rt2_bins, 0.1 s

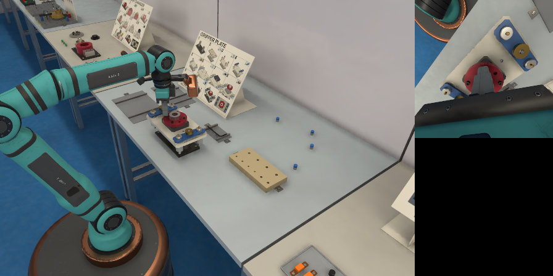R 369 96 987, 0 0 -100, 33 94 0, 0. Base. Camera 111 -1021 1700, 29 75 -59, 93 -37 -1

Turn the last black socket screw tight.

0 128 128 128 128 128 86 255 128 128 128
